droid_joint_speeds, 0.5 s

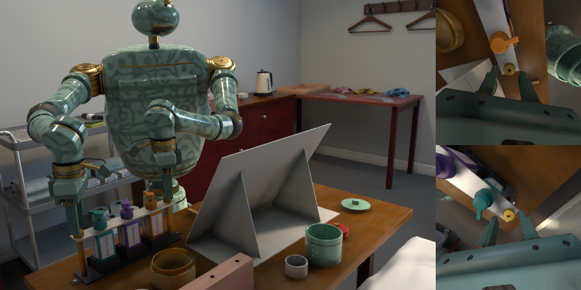R joints 80 24 -63 51 103 -116 159, 631 -260 141, 0 -2 -100, 99 -12 0, 40. L joints 67 -5 -56 71 102 -142 -155, 505 -35 141, 0 2 -100, -100 -1 0, 40. Torso joints 318. Base. Camera 1479 -131 534, -94 23 -27, 25 97 -4

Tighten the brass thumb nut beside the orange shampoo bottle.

[0.00, 0.49, 0.05, 0.84, 0.49, -0.43, -0.24, 0.63, 0.35, 0.02, 0.09, -0.39, 0.15, -0.01, 0.59, 0.63, 0.000, 0.000, 0.000, 0.000]
